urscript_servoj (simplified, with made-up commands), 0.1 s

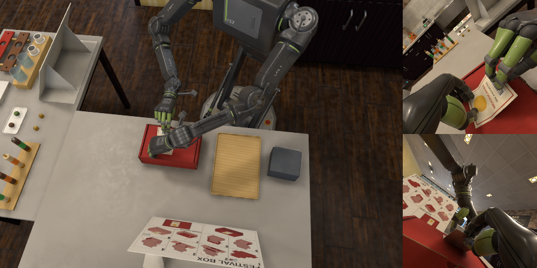R joints 29 35 -67 92 -86 -33 131, 553 -57 893, 77 40 -50, 45 21 87, 0, tips 15 42 124, 24 53 125, 6 53 125, -10 43 56, -22 42 51. L joints 62 1 -50 39 66 -59 -40, 630 -22 869, 1 -1 -100, -47 88 -1, 20, tips 16 -31 123, 21 -66 124, 4 -67 124, -12 -70 122, -28 -73 109. Torso joints 459. Base. Camera 896 428 2011, -33 -28 -90, -59 81 -4
right: servoj([0.5130, 0.6063, -1.1608, 1.5985, -1.5092, -0.5737, 2.2845])
right: rq_move(255)
right: set_thumb([0.015, 0.042, 0.124])
right: set_index([0.024, 0.053, 0.125])
right: set_middle([0.006, 0.053, 0.125])
right: set_ring([-0.010, 0.043, 0.056])
right: set_little([-0.022, 0.042, 0.051])
left: servoj([1.0840, 0.0099, -0.8719, 0.6839, 1.1488, -1.0301, -0.7029])
left: rq_move(201)
left: set_thumb([0.016, -0.031, 0.123])
left: set_index([0.021, -0.066, 0.124])
left: set_middle([0.004, -0.067, 0.124])
left: set_ring([-0.012, -0.070, 0.122])
left: set_little([-0.028, -0.073, 0.109])
set_torso([0.459])
set_base([0.000, 0.000, 0.0000])

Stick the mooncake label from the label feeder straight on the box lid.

right: servoj([0.5136, 0.6063, -1.1598, 1.5995, -1.5058, -0.5723, 2.2818])
right: rq_move(254)
right: set_thumb([0.015, 0.046, 0.122])
right: set_index([0.023, 0.051, 0.124])
right: set_middle([0.006, 0.051, 0.123])
left: servoj([1.0802, 0.0066, -0.8736, 0.6673, 1.1481, -1.0273, -0.7123])
left: rq_move(179)
left: set_thumb([0.015, -0.026, 0.124])
left: set_index([0.021, -0.068, 0.125])
left: set_middle([0.004, -0.068, 0.125])
set_base([0.000, 0.000, -0.0001])
